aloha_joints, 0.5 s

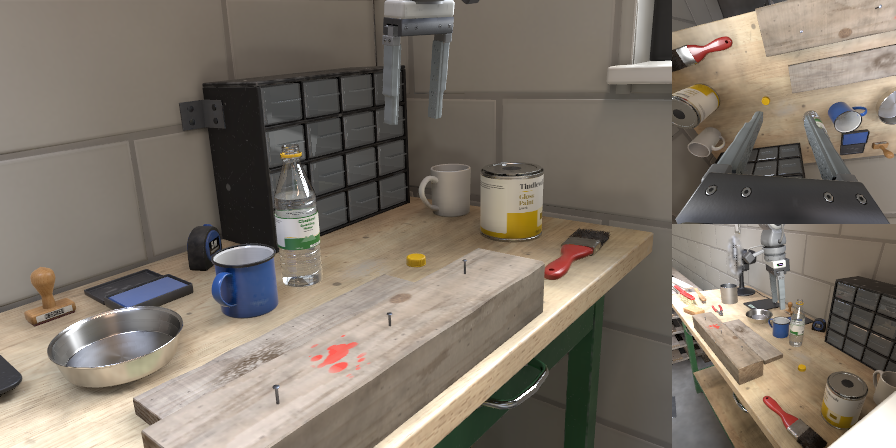R joints -36 25 4 97 -4 50 14, 425 330 256, 12 7 -99, -49 87 0, 61. Torso joints 420. Camera -346 443 341, 96 0 -29, -2 -100 -7
[-0.635, 0.438, 0.077, 1.691, -0.073, 0.881, 0.236, 0.76, 0.420]

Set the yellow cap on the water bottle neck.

[-0.313, 0.683, 0.283, 1.679, -0.066, 0.548, -0.479, 0.71, 0.420]
